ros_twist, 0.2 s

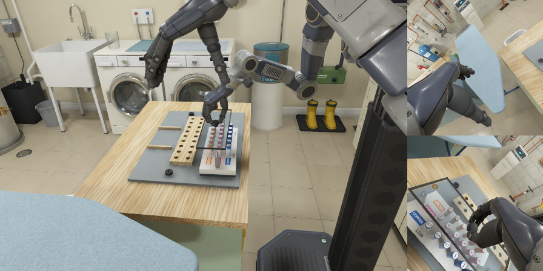R 434 -97 149, 1 0 -100, 94 35 1, 15, tips 15 32 124, 24 61 125, 7 62 126, -10 42 56, -22 42 51. L 419 362 471, 0 0 -100, -100 0 0, 96, tips 15 12 123, 21 -106 124, 4 -106 125, -13 -107 122, -28 -104 102. Base. Camera 321 816 627, 15 -85 -50, -99 -15 -5

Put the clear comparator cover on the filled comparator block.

right_twist: {linear: {x: -0.060, y: 0.023, z: -0.030}, angular: {x: 0.00, y: 0.00, z: 0.00}}
right_gripper: {position: 0.000}
right_thumb: {thumb_x: 0.000, thumb_y: 0.000, thumb_z: 0.000}
right_index: {index_x: 0.000, index_y: 0.000, index_z: 0.000}
right_middle: {middle_x: 0.000, middle_y: 0.000, middle_z: 0.000}
right_ring: {ring_x: 0.000, ring_y: 0.000, ring_z: 0.000}
right_little: {little_x: 0.000, little_y: 0.000, little_z: 0.000}
left_twist: {linear: {x: 0.000, y: 0.002, z: -0.001}, angular: {x: 0.00, y: 0.00, z: 0.00}}
left_gripper: {position: 0.096}
left_thumb: {thumb_x: 0.000, thumb_y: 0.000, thumb_z: 0.000}
left_index: {index_x: 0.000, index_y: 0.000, index_z: 0.000}
left_middle: {middle_x: 0.000, middle_y: 0.000, middle_z: 0.000}
left_ring: {ring_x: 0.000, ring_y: 0.000, ring_z: 0.000}
left_little: {little_x: 0.000, little_y: 0.000, little_z: 0.000}
cmd_vel: {linear: {x: 0.000, y: 0.000}, angular: {z: 0.00}}
